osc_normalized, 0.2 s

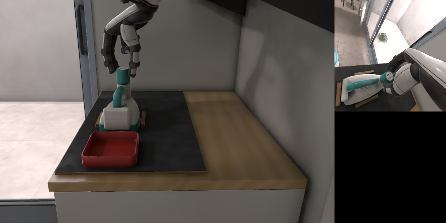R 709 -41 961, 0 0 -100, 6 100 0, 55, tips 21 29 177, 34 104 178, 9 105 178, -14 59 88, -31 56 80. Base. Camera 84 -648 1157, 76 54 -36, 58 -81 1

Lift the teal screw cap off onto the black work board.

[0.000, 0.000, 0.000, 0.000, 0.002, -0.014, 0.19, 0.000, 0.000, 0.000, 0.000, 0.000, 0.000, 0.000, 0.000, 0.000, 0.000, 0.002, 0.017, 0.000, 0.000, 0.000, 0.000, 0.000, 0.000]
